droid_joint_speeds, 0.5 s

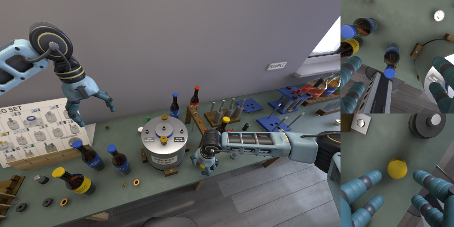R joints 75 47 -106 116 -112 71 33, 372 -153 765, 0 0 -100, -76 -65 0, 37, tips 18 -26 131, 19 27 131, -19 27 131, -19 -26 131. L joints 101 61 -78 108 -78 108 1, 433 260 1072, 0 0 -100, 66 -75 0, 86, tips 19 51 131, 19 -51 131, -19 -51 131, -19 51 131. Torso joints 667. Base. Head 0 45. Camera 135 0 1370, 70 0 -71, 0 -100 0

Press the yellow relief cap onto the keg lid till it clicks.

[-0.07, -0.05, -0.03, -0.09, -0.05, -0.06, 0.00, 0.67, 0.000, 0.000, 0.000, 0.000, 0.000, 0.000, 0.000, 0.000, 0.000, 0.000, 0.000, 0.000, 0.00, 0.00, 0.00, 0.00, 0.00, 0.00, 0.00, 0.23, 0.000, 0.000, 0.000, 0.000, 0.000, 0.000, 0.000, 0.000, 0.000, 0.000, 0.000, 0.000, 0.000, 0.000, 0.000, 0.000, 0.00, 0.00]
